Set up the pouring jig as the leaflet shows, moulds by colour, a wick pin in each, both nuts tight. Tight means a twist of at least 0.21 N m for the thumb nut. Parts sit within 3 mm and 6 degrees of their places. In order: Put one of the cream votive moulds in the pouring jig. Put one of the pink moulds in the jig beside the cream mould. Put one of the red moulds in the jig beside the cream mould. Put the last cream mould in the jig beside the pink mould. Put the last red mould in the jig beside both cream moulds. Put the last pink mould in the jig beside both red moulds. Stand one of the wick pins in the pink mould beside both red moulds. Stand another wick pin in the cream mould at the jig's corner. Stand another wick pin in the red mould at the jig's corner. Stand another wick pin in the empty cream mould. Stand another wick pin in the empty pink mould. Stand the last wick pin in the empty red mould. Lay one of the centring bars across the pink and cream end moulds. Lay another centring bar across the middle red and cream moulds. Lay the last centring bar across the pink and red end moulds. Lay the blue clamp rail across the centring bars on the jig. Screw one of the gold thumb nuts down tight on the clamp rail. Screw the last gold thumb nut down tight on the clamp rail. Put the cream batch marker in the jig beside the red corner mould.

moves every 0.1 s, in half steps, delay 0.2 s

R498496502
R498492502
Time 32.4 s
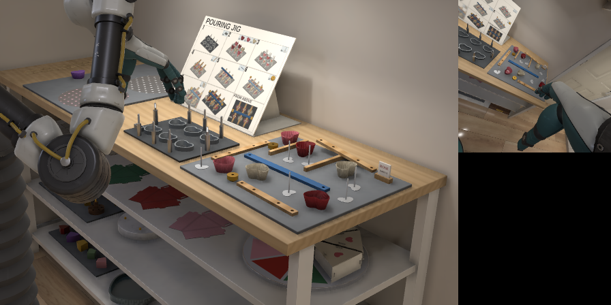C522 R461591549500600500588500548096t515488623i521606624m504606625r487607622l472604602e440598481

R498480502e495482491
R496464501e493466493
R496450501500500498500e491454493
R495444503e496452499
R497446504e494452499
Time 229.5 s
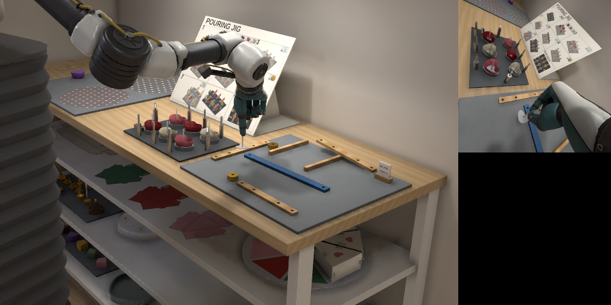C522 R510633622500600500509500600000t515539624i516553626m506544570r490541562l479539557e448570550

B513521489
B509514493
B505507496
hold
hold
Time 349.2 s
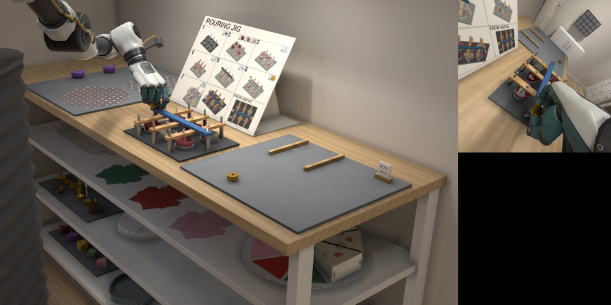C522 R449644692500600500568500427010t515529606i518563607m506545563r490543556l478542551e403577638

Rt502504499i501496499
Rt500499500i500501500
R499496496t500496501i500503500
Rt499495500i499504500
Rt501492500i499508500m500499505r500498504l500498504
Rt502493500i499506500m500498507l500499503
Rt502497499m500499509r500498507l501498506
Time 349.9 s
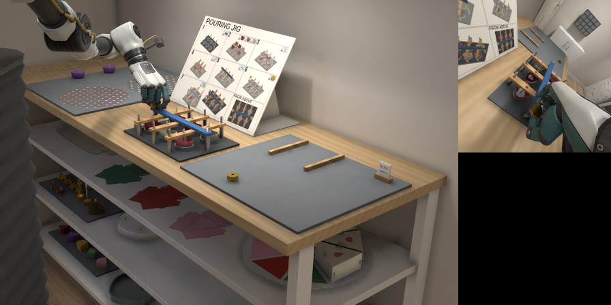C522 R450644692500600500568500426017t514524607i518568608m506545563r490543556l478542551e403577638

Rt501501499m500500506r500500504
Rm500501504r500500504l500500503
Rl500500502
Rm500500502r500500502l500500502
Rm500500501
Rr500499501
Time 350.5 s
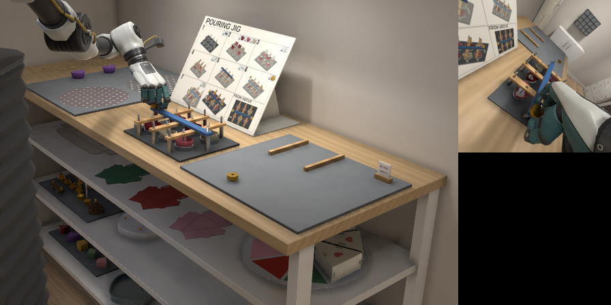C522 R450644692500600500567500426022t516521606i517573608m506544574r490541564l478539558e403577638

R498496498500492500500r500499501
R498496500500478500500
R498496498500466500500
R498496498500462500500
R500496498500462500500
R500496498500462498500
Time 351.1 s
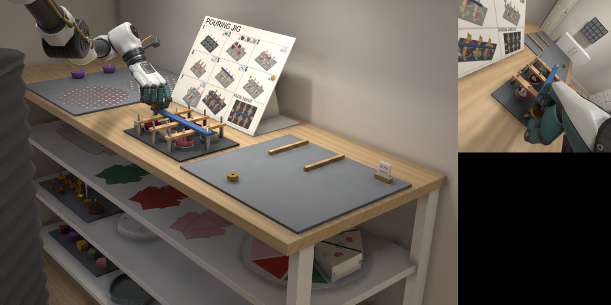C522 R450644692500600500575500433022t516521606i517573608m506544574r490540566l478539559e402582634

R498496498500464498500
R498498500500464500500
R500496500502462500500
R500496498502462500500
R498496498500462500500
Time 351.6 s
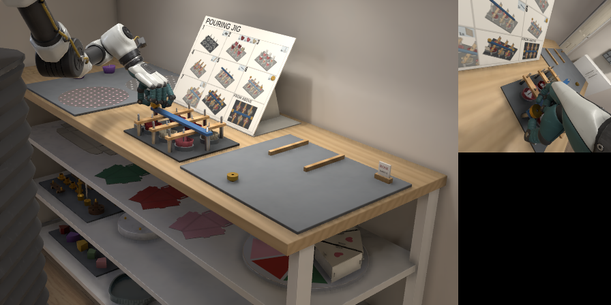C522 R450643692500600499592499462022t516521606i517573608m506544574r490540566l478539559e400590625

R498496500500462500500
R498498500500462500500
R498498498502462500500
R498496498502462500500
R498496498500464500500
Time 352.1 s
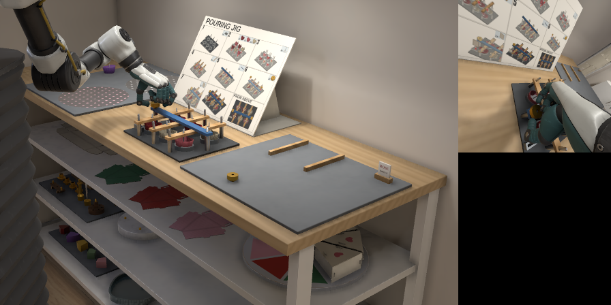C522 R450643692500600499600500498022t516521606i517573608m506544574r490540566l478539559e400596616

R498496500500464500500
R498496500502462498500
R498498498502462500500
R498498498500462500500
R498496500500462500500
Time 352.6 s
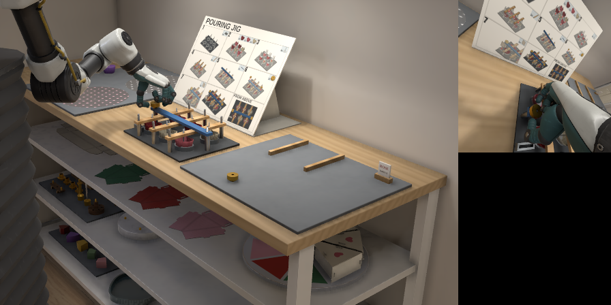C522 R450643692500600500595500531022t516521606i517573608m506544574r490540566l478539559e401600608

R498496498500462500500
R498496498502464500500
R498498498502464500500
R498496500500462500500
R498496500500462500500
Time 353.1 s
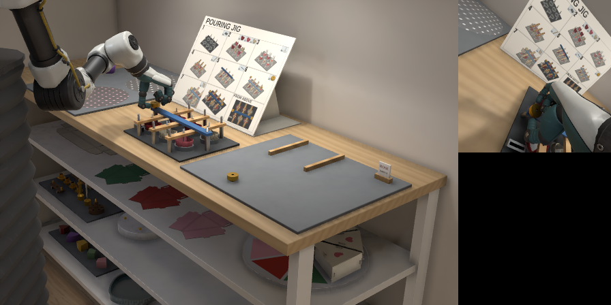C522 R450643692500600500579500561022t516521606i517573608m506544574r490540566l478539559e405603601

R498496500500470500500
hold
hold
hold
hold
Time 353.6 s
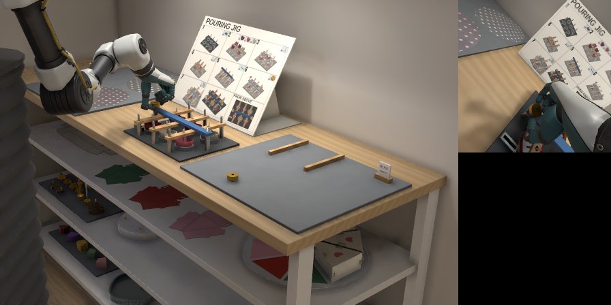C522 R450643692500600500560500580022t516521606i517573608m506544574r490540566l478539559e409603597

hold
R500496498500512500500
R498496498500526500500
R496498499502534500500
R496498499502532500500
R498496500500520500500
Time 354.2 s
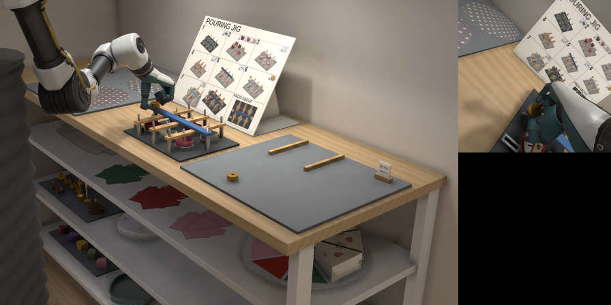C522 R450643692500600500569500572022t516521606i517573608m506544574r490540566l478539559e408603598

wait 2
R498498498
hold
Rt501505500i500495500
hold
Ri501495500
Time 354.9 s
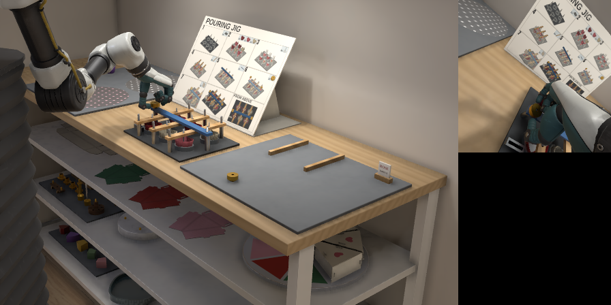C522 R450643692500600500577500564022t516521606i517573608m506544574r490540566l478539559e406603600

Ri500495500
Rt500497500i501495500
Ri500495500
Rt500501500i501498499
Rt500508498i501493496m500500498r500500498l500500499
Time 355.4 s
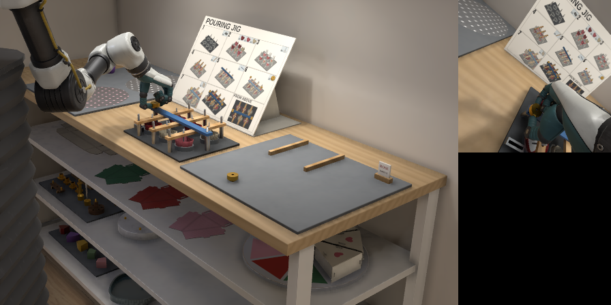C522 R450643692500600500577500564014t517525606i517565608m506544574r490540566l478539559e406603600

Rt501514496i502489494m500500497r500500497l501500497
Rt501510496i502490495m500500497
Rt501511497i502489496m500500497r500500497
Rm500500497r500500497l500500498
Rt501510496m500500497l500500498
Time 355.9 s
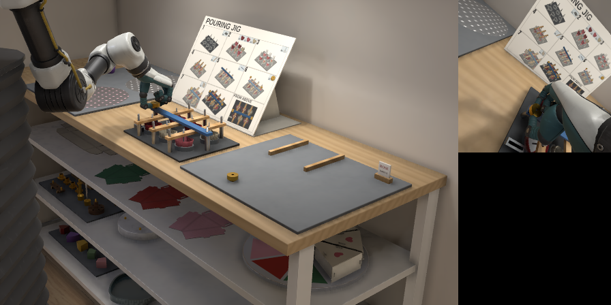C522 R450644692500600500577500564011t517527606i518563607m506544571r490540563l479539557e406603600

Rt502511495i502488494m500500497r500500497l500501498
Rm500500497l500501498
R498496500500502500500t502512495i503486493m500500497r500501497l500501498
R498496500500512500500t502514494i503485492m500500497l500501498
R498496500500524500500l500501498
